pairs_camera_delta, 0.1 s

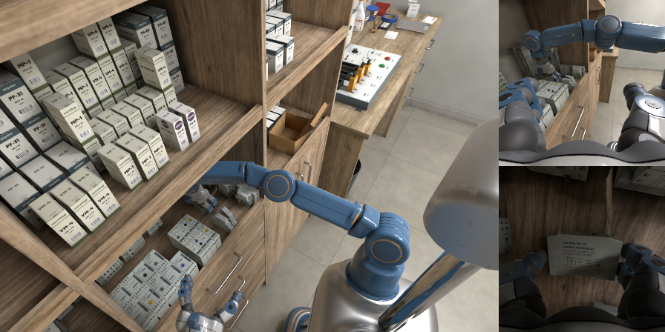R -197 133 1131, 6 51 86, 89 37 -28, 91, tips 0 -57 116, 15 57 118, -15 57 118. L -95 313 723, 26 -68 68, 97 16 -20, 108, tips 0 66 116, 15 -64 118, -15 -64 118. Camera 948, -5 -67 -74

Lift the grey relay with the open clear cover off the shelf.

R: position x=+1 y=+0 z=+0 grip=-9 thumb thumb_x=+0 thumb_y=+5 thumb_z=+0 index index_x=+0 index_y=-4 index_z=+0 middle middle_x=+0 middle_y=-3 middle_z=+0 | L: position x=+4 y=-17 z=+5 rotation rx=-0.7 ry=+4.5 rz=-4.0 grip=-6 thumb thumb_x=+0 thumb_y=-5 thumb_z=+2 index index_x=+0 index_y=+4 index_z=+1 middle middle_x=+0 middle_y=+4 middle_z=+1
